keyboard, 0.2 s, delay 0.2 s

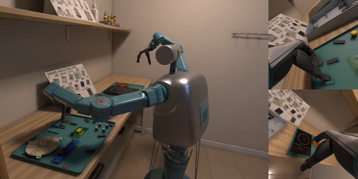R 89 200 1294, 0 100 0, -80 0 60, 96, tips 15 -12 123, 21 106 124, 4 106 125. L -379 479 856, 0 100 0, 4 0 -100, 64, tips 14 8 124, 21 -71 126, 4 -71 125. Base. Camera 529, 2 32 95, 100 -6 0

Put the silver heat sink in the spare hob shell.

-
